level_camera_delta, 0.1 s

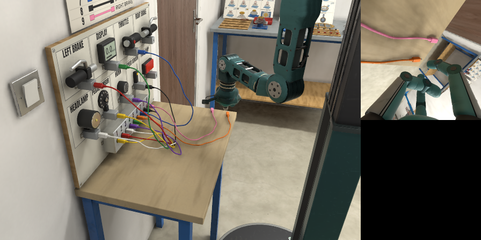R 196 633 1224, 12 78 62, 18 -63 76, 35, tips 0 30 107, 21 12 152, -21 12 152. Base. Camera 1511, 0 50 87, 100 0 0

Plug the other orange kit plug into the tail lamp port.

R502511504501505497501t500500499i500501501m499500500 B500500500
